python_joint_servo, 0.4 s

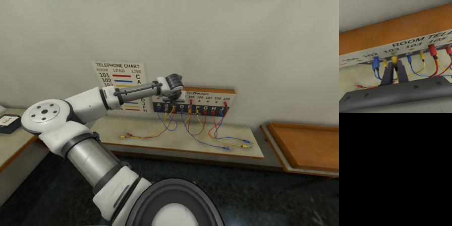R joints -68 105 86 123 -77 -68 -62, 756 34 262, 53 0 -85, 0 -100 0, 12. Torso joints 656. Base. Camera 249 8 689, 70 7 -71, 10 -99 0
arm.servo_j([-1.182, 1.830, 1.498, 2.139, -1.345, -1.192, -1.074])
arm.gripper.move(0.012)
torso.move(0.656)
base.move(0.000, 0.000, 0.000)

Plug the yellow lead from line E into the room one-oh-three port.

arm.servo_j([-1.154, 1.828, 1.515, 2.096, -1.330, -1.177, -1.064])
arm.gripper.move(0.000)
